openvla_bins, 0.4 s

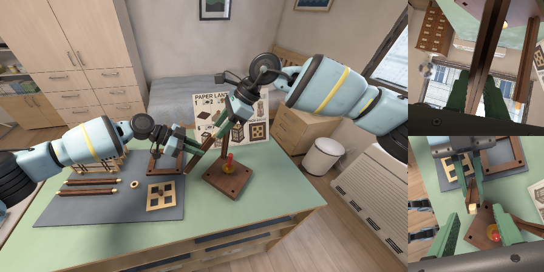R 48 -23 481, -49 66 57, -3 -66 75, 48. L -12 49 536, 88 37 30, 0 -64 77, 21. Base. Camera 607, 0 -75 -66

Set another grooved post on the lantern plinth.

122 137 132 124 131 131 110 128 128 128 128 128 128 1 128 128 128
